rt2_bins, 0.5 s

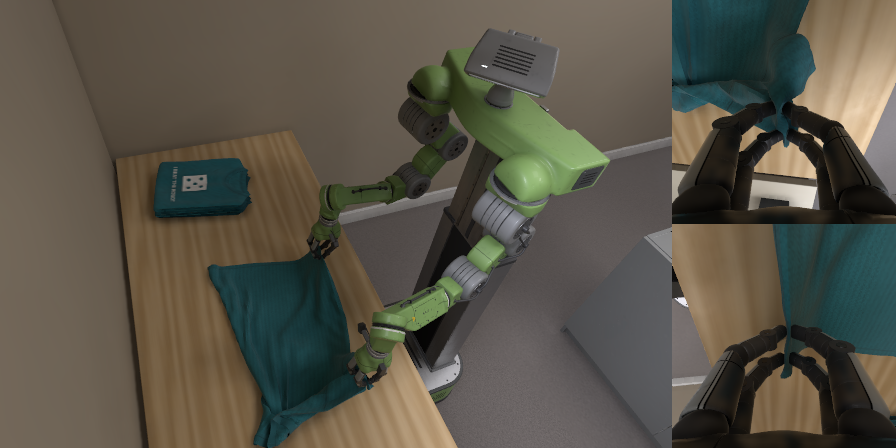R 384 -161 903, 10 1 -99, 99 -1 10, 0, tips 19 -3 147, 18 13 147, -18 11 147, -18 -5 147. L 435 298 933, 11 0 -99, -99 1 -11, 1, tips 18 3 147, 18 -14 147, -18 -6 148, -18 9 147. Base. Camera 787 706 2100, -31 -60 -74, -92 37 8

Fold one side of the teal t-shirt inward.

0 165 121 183 128 88 128 255 128 128 128 128 128 128 128 128 128 128 128 128 150 130 197 127 88 129 255 128 128 128 128 128 128 128 128 128 128 128 128 128 128 128
